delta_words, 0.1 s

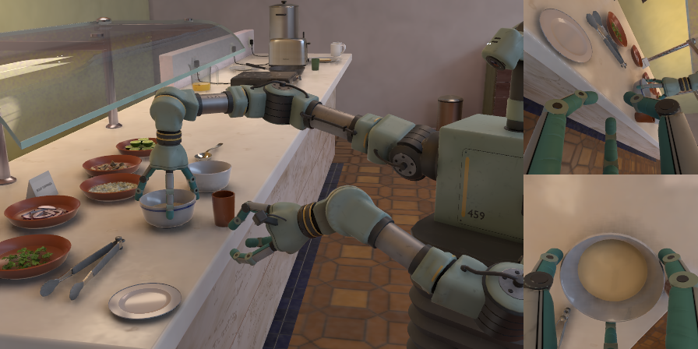R -241 498 1402, -8 100 1, 94 8 -32, 142, tips 0 -82 147, 71 41 147, -71 41 147. L -48 457 1058, -79 41 46, -35 -91 20, 44, tips 0 30 147, 26 -15 147, -26 -15 147. Camera 557, -1 30 96, 100 2 0

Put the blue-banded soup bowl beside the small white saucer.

R right 2 up 1 L right 0 open 1t500500500i500500500m500500500
